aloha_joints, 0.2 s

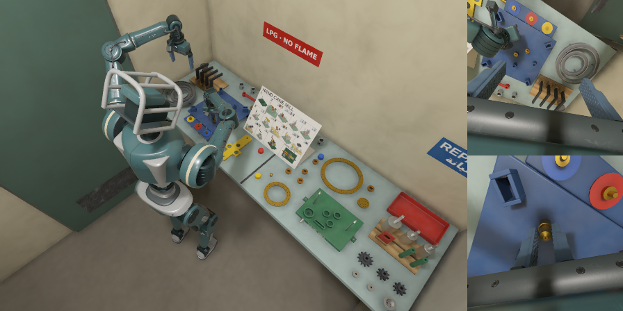R joints 83 -10 -108 48 -84 73 -151, 521 73 916, 0 0 -100, -47 88 0, 21. L joints 135 31 -119 74 -54 98 -145, 503 221 1286, 0 0 -100, 0 100 0, 110. Torso joints 478. Base. Camera -346 -629 2153, 47 30 -83, 52 -85 -2
[2.353, 0.549, -2.084, 1.284, -0.940, 1.714, -2.534, 1.00, 1.444, -0.168, -1.877, 0.829, -1.472, 1.278, -2.632, 0.19, 0.478, 0.000, 0.000, 0.000]

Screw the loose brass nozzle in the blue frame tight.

[2.353, 0.549, -2.084, 1.284, -0.940, 1.714, -2.534, 1.00, 1.446, -0.169, -1.881, 0.827, -1.467, 1.277, -2.311, 0.08, 0.478, 0.000, 0.000, 0.000]
